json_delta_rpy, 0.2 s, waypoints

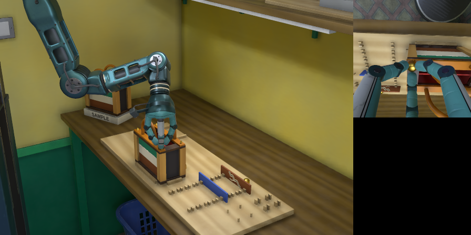R 432 -110 172, 0 0 -100, 6 100 0, 15, tips 0 -16 153, 14 8 153, -13 8 153. Base. Camera 332 -1420 813, 10 91 -39, 99 -12 -1

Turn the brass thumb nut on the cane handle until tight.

{"arm": {"position": {"x": -0.9, "y": 0.4, "z": 3.9}, "rotation": {"roll": 0.0, "pitch": 0.0, "yaw": 26.5}, "thumb": {"thumb_x": 0.0, "thumb_y": 1.0, "thumb_z": 0.0}, "index": {"index_x": -1.4, "index_y": -0.2, "index_z": 0.0}, "middle": {"middle_x": 0.8, "middle_y": 0.1, "middle_z": -0.2}}}
